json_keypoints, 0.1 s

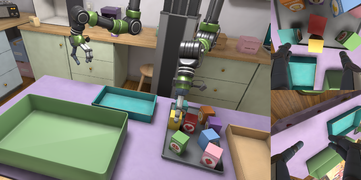R 477 -332 148, 19 42 -89, -4 91 42, 65, tips 0 -42 141, 12 40 142, -12 40 142. L 536 226 115, 0 0 -100, 97 24 0, 126, tips 0 75 145, 12 -74 147, -12 -74 146. Base. Camera 1125 313 577, -74 -36 -57, -47 88 6
{"right": {"points": [454.0, -382.6, 253.7, 478.9, -370.2, 129.6, 475.8, -293.6, 165.4], "thumb": [0.0, -41.7, 140.7], "index": [11.5, 39.9, 141.5], "middle": [-11.5, 40.3, 142.1]}, "left": {"points": [535.9, 226.1, 234.9, 607.2, 243.2, 115.0, 465.2, 208.8, 114.8], "thumb": [0.0, 74.7, 145.3], "index": [11.5, -73.9, 146.7], "middle": [-11.5, -74.2, 146.5]}, "base": [0.0, 0.0, 0.000]}

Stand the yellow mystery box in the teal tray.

{"right": {"points": [453.8, -380.3, 254.5, 478.7, -368.1, 130.4, 475.6, -291.6, 166.0], "thumb": [0.0, -42.0, 141.3], "index": [11.5, 40.3, 141.5], "middle": [-11.5, 40.6, 142.1]}, "left": {"points": [535.8, 228.2, 234.4, 607.1, 245.1, 114.5, 465.1, 210.7, 114.3], "thumb": [0.0, 75.0, 145.2], "index": [11.5, -73.2, 147.0], "middle": [-11.5, -74.2, 146.3]}, "base": [0.0, 0.6, 0.000]}
